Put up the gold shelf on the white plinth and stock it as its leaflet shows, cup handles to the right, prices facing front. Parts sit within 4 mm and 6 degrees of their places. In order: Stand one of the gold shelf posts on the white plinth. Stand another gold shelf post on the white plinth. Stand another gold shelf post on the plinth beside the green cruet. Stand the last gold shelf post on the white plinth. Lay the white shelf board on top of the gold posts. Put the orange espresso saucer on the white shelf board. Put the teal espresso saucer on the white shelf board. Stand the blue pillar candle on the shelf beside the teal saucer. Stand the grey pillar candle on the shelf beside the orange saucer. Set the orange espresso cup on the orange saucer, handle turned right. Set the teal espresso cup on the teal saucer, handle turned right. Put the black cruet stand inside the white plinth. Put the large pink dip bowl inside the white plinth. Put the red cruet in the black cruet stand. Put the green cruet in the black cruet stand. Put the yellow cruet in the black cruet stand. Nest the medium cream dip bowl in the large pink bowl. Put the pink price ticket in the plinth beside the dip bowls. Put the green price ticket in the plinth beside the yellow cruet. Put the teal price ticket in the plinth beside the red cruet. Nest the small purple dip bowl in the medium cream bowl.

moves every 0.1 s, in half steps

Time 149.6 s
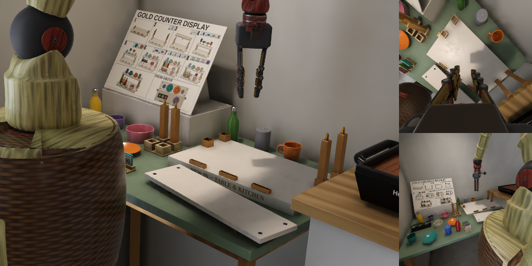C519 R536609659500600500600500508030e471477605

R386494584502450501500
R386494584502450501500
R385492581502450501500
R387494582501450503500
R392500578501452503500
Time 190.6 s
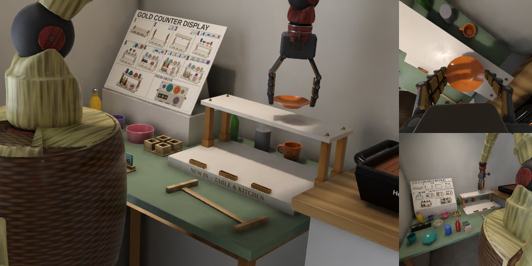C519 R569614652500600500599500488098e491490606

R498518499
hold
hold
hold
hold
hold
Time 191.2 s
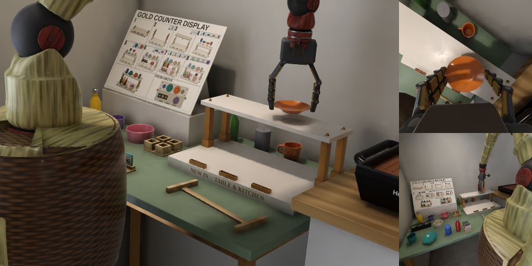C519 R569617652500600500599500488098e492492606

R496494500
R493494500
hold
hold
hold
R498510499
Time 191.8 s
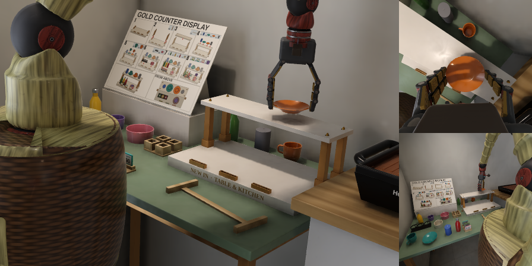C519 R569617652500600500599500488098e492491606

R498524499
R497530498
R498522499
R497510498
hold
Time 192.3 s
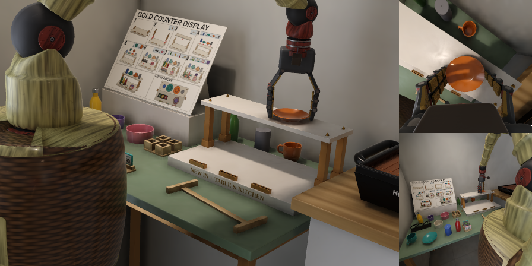C519 R569623652500600500599500488098e494494607

hold
R498498499500500500518
hold
hold
hold
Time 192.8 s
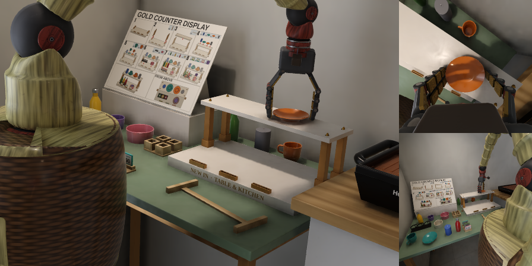C519 R569623652500600500599500488103e494495608

hold
hold
hold
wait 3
R494476499
R487458502
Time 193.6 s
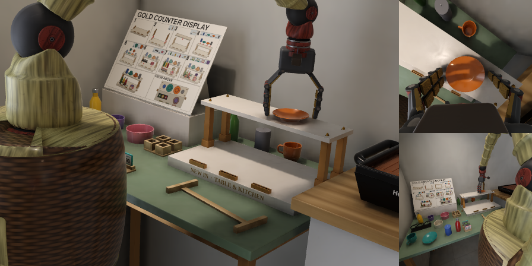C519 R569623652500600500599500488116e493494607

R468450507
R442462512
R412478523
R388492529
R372508532
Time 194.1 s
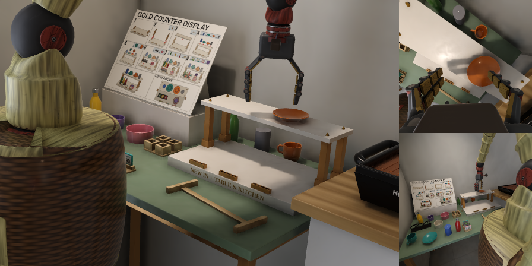C519 R555615656501600500599499488116e482484607

R369512534
R367518533
R369518534
R370518532
R367518533
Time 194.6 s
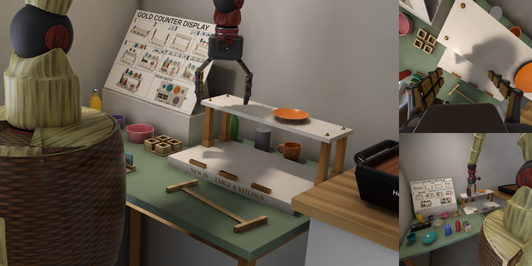C519 R519620665501600500599499488116e465478610

R367518533
R367518533
R369518534
R370518532
R371518533
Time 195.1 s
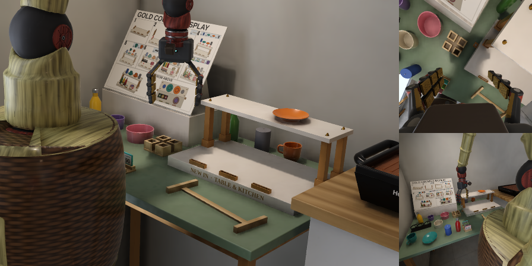C519 R488625673501600500599499488116e450476615

R371518533
R369520534
R369518534
R370518535
R371518533
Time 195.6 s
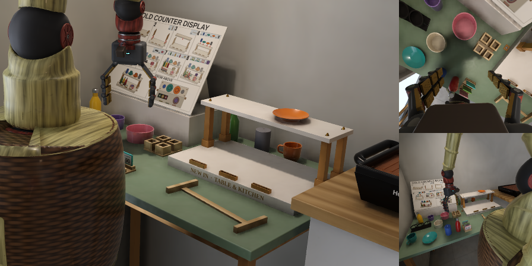C519 R455630682501600500599499488116e436477622

R371520533
R371520533
R374522533
R380526531501500503500
R388534529
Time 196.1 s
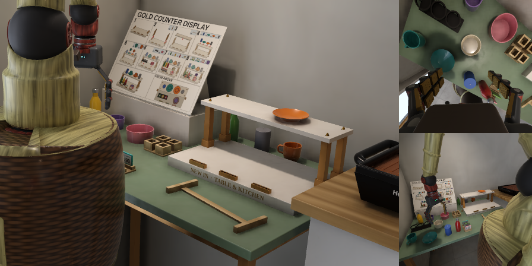C519 R422636690501600500599499488116e420482630

R396542527
R415552522
R437558516
R466552510
R488538505
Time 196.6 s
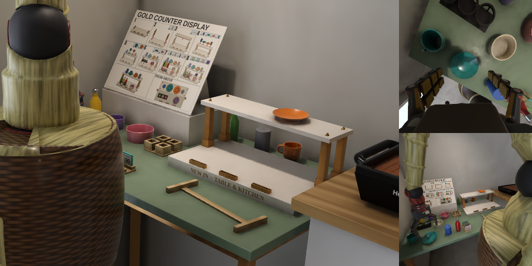C519 R399650696501600499599499488116e409493640

R500520500
hold
hold
hold
hold
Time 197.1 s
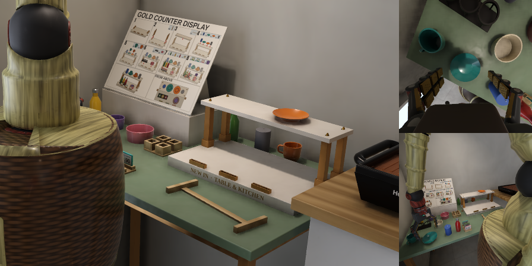C519 R399653696500600500599500488116e408495641

hold
hold
R504498498
hold
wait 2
R499512497
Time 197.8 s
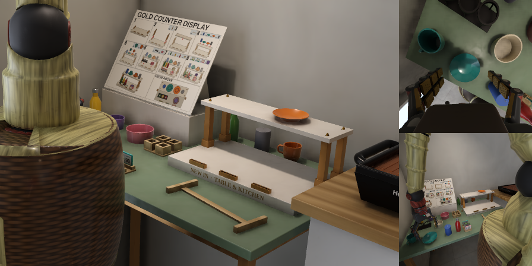C519 R399653696500600500599500488116e409495641

R501530498
R501544498
R502542501
R501536498
R501528498
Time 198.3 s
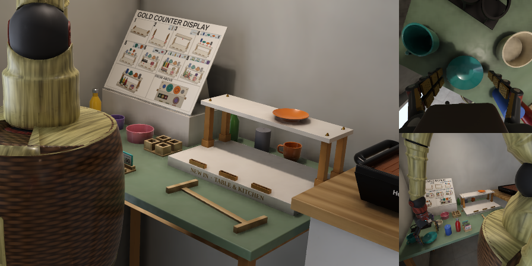C519 R399664696500600499599500488116e408502646

R501514498
hold
hold
hold
R499496497500500500478
hold
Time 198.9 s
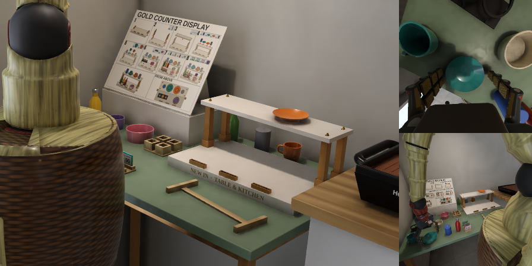C519 R399666696500600500599500488116e408504647

hold
hold
hold
hold
hold
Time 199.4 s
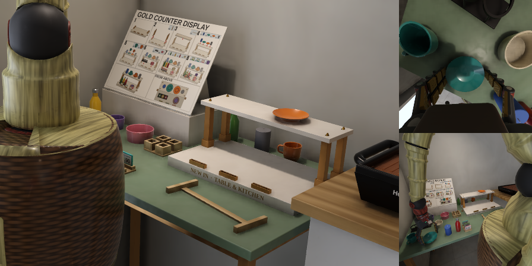C519 R399666696500600500599500488101e408504647

hold
R502498497
hold
hold
R502476497
R506452497
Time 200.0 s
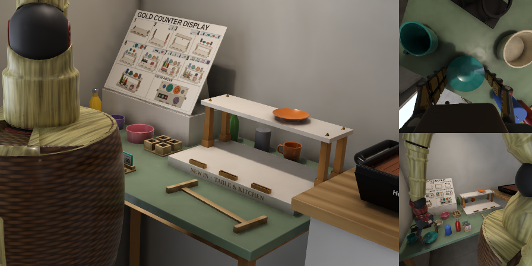C519 R400663696500600500599500488097e408503647

R525424496
R550414490
R581412485
R604420480
R622430479
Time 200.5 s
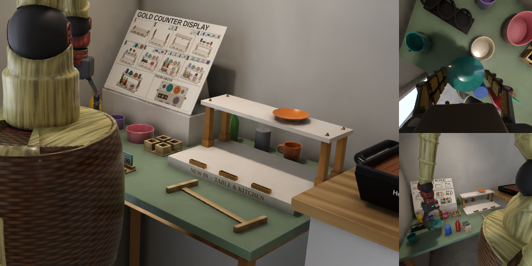C519 R418644693499600501599501488097e418488636

R629440478
R632448477
R633454476
R634458477
R635460475
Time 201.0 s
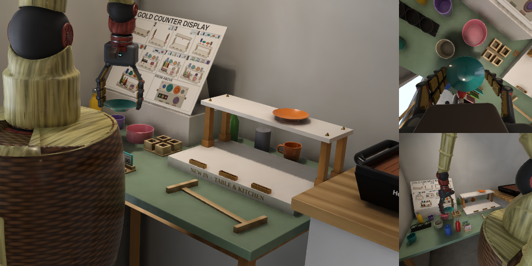C519 R451632688499600500599501488097e435480626

R636462473
R638462474
R637462476
R637464476
R637464476
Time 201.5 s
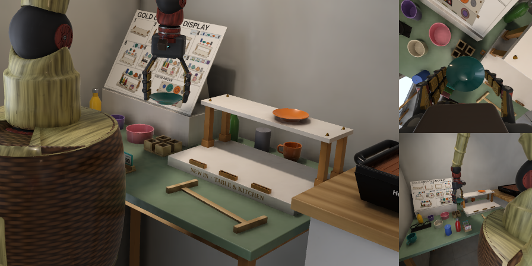C519 R485623683499600500599501488097e450478619

R639462477
R638462474
R638462474
R636464473
R635464475
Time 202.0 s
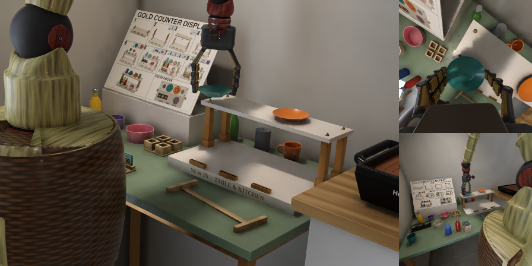C519 R520614677499600500599501488097e464479615

R630470476
R622478479
R599496482
R573510487
R539524493
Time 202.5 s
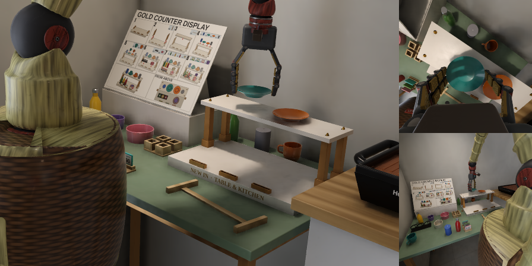C519 R545613673499600500599501488097e478486615

R515526497
R501516498501500498500
hold
hold
hold
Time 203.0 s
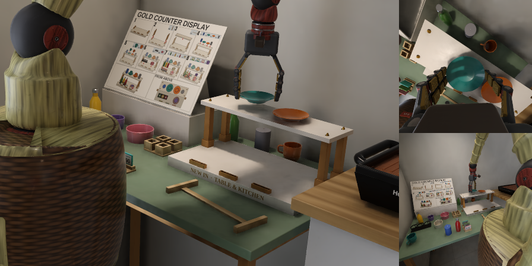C519 R547616673500600500599500488097e480488615

R498498499
hold
R496498500
R495496501
hold
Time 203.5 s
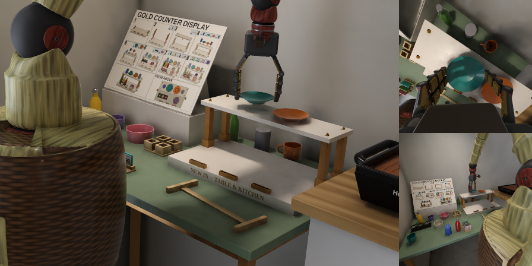C519 R547617673500600500599500488097e480488616

hold
R497496498
hold
R497504498
R499518497
R499528497
R498526499
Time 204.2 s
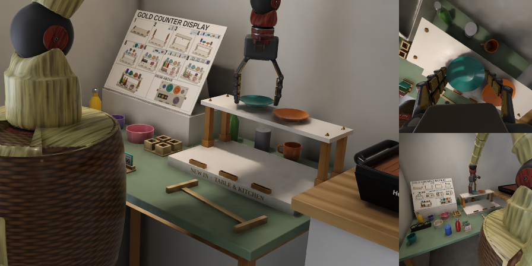C519 R547620673500600500599500488097e482490616

R497516498
hold
hold
R497500498500500500519
hold
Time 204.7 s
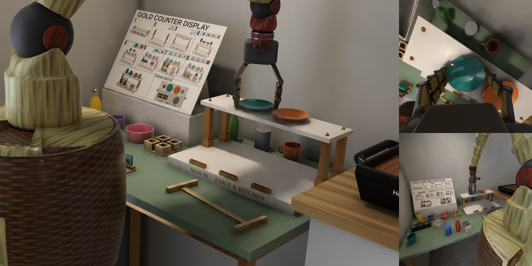C519 R547623673500600500599500488097e482491617

hold
hold
hold
hold
hold
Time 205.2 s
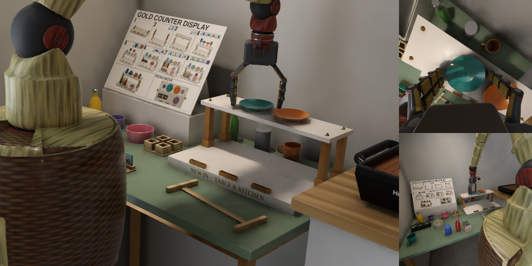C519 R547623673500600500599500488116e482491617

hold
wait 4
R496494500
hold
R497494498
hold
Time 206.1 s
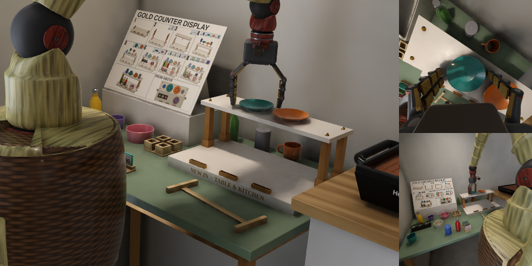C519 R547623673500600500599500488116e482491617

hold
R496478500
R488460500
R468452500
R440460500
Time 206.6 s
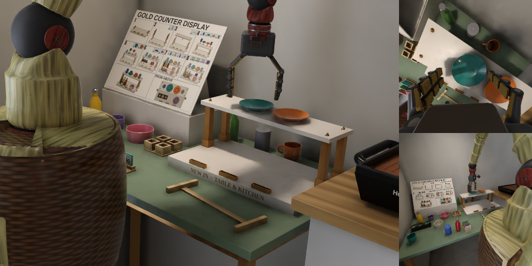C519 R544617673500600500599500488116e479487615

R409476500
R385490502
R370504500
R366510500
R364514499
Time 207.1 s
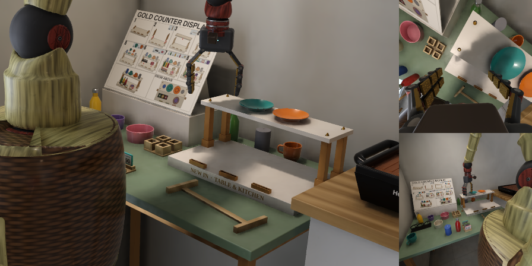C519 R516616673501600500599499488116e463478613

R365516502
R365516502
R366516500
R366518500
R366516500
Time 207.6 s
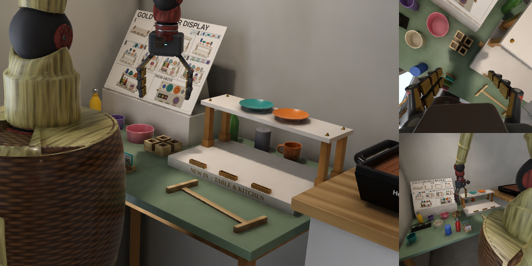C519 R478621673501600500599499488116e447473612

R366516500
R367516501
R367518501
R367518501
R373520499
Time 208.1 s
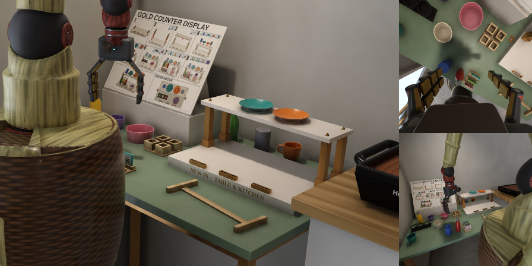C519 R443626673501600500599499488116e432472613

R382526500
R401534500
R426542500499500502500
R458540501
R482534499501500503500
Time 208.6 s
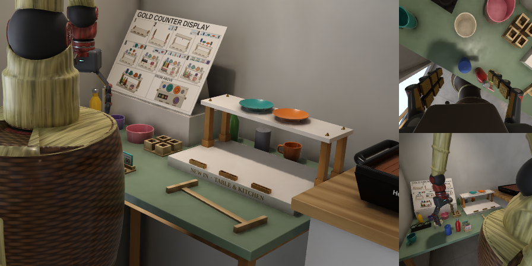C519 R424636673502600499599498488116e422476620

R497518498
hold
hold
hold
hold
hold
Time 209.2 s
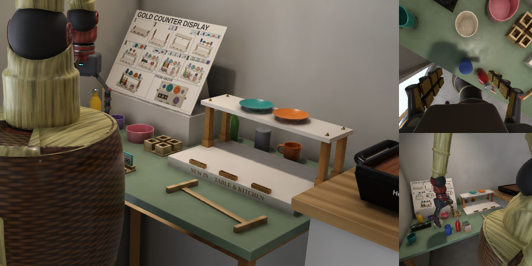C519 R423638673501600500599499488116e422478621

R503498499
R505498499
R504498498
hold
hold
R502514497500500500460
